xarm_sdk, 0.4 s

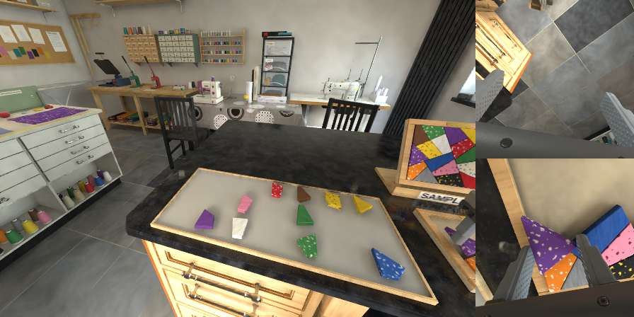R 141 -625 48, 0 -1 -100, -63 -78 0, 49. L 218 263 433, 0 0 -100, 0 100 0, 110. Base. Head -23 31. Camera 123 -35 413, 79 -34 -51, -39 -92 0
right.set_servo_cartesian([141.0, -625.0, 48.3, 179.8, -0.3, -39.0])
right.set_gripper_position(375)
left.set_servo_cartesian([217.7, 263.1, 432.6, -180.0, 0.1, -179.9])
left.set_gripper_position(850)
base.move(0.0, 0.0, 0.0)
head.move(-23.1, 30.7)

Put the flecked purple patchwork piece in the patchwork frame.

right.set_servo_cartesian([140.1, -623.5, 38.5, 179.7, -0.2, -39.5])
right.set_gripper_position(329)
left.set_servo_cartesian([217.9, 263.0, 432.5, -180.0, 0.1, -179.9])
base.move(0.0, 0.1, 0.0)
